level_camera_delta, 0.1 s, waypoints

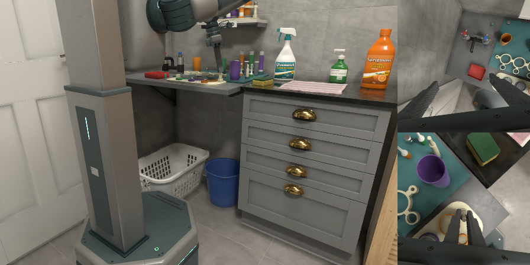R 109 148 1308, 21 98 2, 6 0 -100, 15. L -228 -241 1575, -21 95 24, 95 25 -16, 128. Base. Camera 1093, 0 35 94, 100 1 0

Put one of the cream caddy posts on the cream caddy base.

R501519500499500500496 L500500500 B501499500
